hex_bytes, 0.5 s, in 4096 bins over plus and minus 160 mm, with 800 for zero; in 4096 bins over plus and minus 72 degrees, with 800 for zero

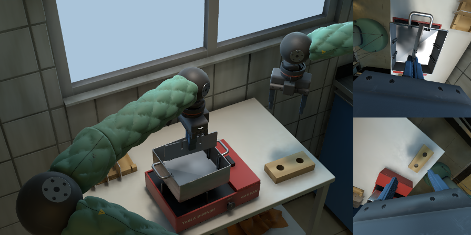R 320 922 1142, 0 100 0, 96 0 -29, 80. L 29 926 985, -1 100 0, -38 0 92, 2. Camera 1985, -1 64 77, 100 1 0

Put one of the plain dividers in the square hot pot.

8047F780580080080046B7BE77B8FA8097FD794FEF
